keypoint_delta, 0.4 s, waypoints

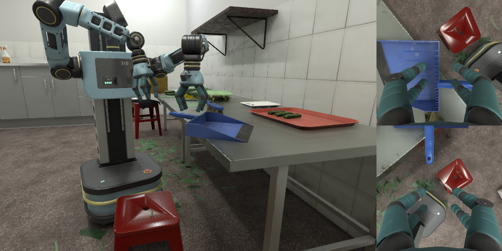R -168 101 908, 21 98 -7, -35 0 -94, 48, tips 19 -32 131, 19 32 131, -19 32 131, -19 -32 131. L 13 130 801, 0 100 -1, -93 0 37, 47, tips 18 32 131, 19 -32 131, -19 -32 131, -19 32 131. Camera 806, 0 24 97, 100 0 0

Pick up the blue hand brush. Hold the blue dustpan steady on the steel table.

R514502499501501503498501495t500500500i500501500m500500500r500499500 L525486601522499540473501468t500501500i500500500m500500500r500500500
